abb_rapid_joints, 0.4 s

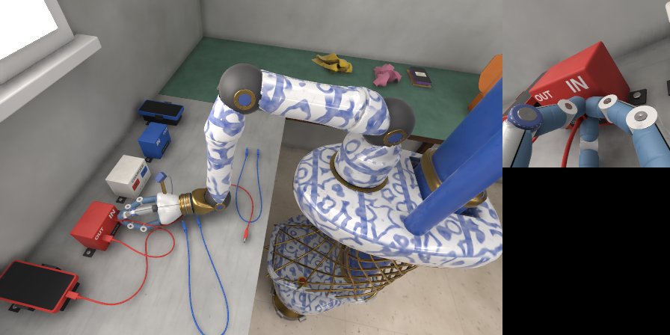R joints -12 71 9 104 -9 -81 146, 662 241 848, 91 42 -4, 15 -42 -89, 2, tips 0 -8 145, 6 3 145, -9 9 146. Torso joints 537. Base. Camera 296 497 1447, 9 -64 -76, -98 -19 5
MoveAbsJ [-12.1,70.7,8.8,104.1,-9.3,-80.8,146.1], vmax, fine, tool0;
g_MoveTo 2.2;
Set_thumb [0.0,-7.8,145.4];
Set_index [5.7,3.2,145.3];
Set_middle [-9.2,9.2,145.7];
Set_torso [537.1];
Set_base [0.0,0.0,0.0];

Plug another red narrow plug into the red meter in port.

MoveAbsJ [-12.1,71.2,8.9,104.1,-9.3,-81.4,145.9], vmax, fine, tool0;
g_MoveTo 14.4;
Set_thumb [0.0,-15.5,145.7];
Set_index [14.1,8.4,145.7];
Set_middle [-15.5,12.5,145.6];
Set_base [0.1,0.0,0.0];
